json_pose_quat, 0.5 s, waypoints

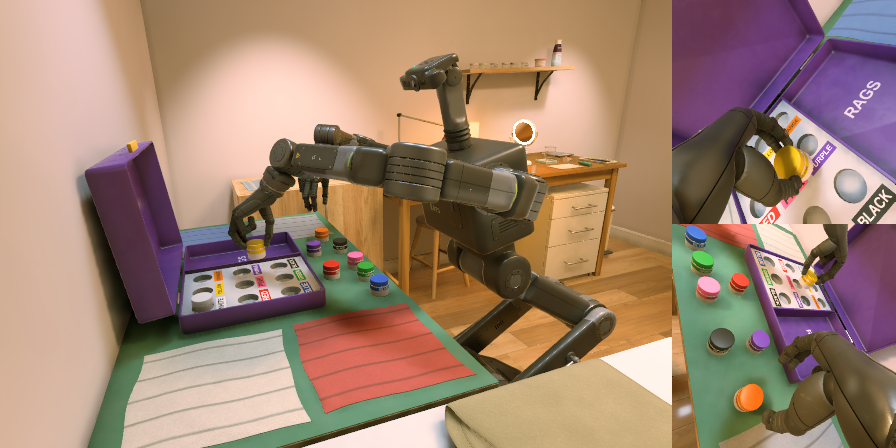R 411 -243 123, 0 0 -100, 71 70 0, 61, tips 15 9 124, 24 85 125, 6 85 125, -10 40 67, -22 39 60. L 636 3 118, -1 0 -100, -94 33 1, 34, tips 15 -21 124, 24 -70 125, 6 -71 126, -10 -43 56, -22 -42 51. Base. Camera 711 907 440, -28 -91 -31, -95 31 -4
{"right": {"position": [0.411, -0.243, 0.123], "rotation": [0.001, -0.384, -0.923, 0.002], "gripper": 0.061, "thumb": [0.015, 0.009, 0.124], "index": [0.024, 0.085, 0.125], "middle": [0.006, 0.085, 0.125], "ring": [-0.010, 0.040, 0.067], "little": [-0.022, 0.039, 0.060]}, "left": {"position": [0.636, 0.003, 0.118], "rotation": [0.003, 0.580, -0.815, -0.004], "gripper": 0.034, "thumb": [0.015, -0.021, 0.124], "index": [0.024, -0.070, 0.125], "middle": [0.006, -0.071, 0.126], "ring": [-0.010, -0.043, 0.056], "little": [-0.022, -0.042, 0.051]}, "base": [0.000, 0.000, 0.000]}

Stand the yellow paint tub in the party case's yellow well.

{"right": {"position": [0.412, -0.243, 0.124], "gripper": 0.062, "little": [-0.021, 0.039, 0.059]}, "left": {"position": [0.755, 0.046, 0.113], "rotation": [0.003, 0.607, -0.795, -0.001], "gripper": 0.020, "thumb": [0.016, -0.038, 0.120], "index": [0.023, -0.062, 0.124], "middle": [0.006, -0.063, 0.123], "little": [-0.021, -0.041, 0.051]}}
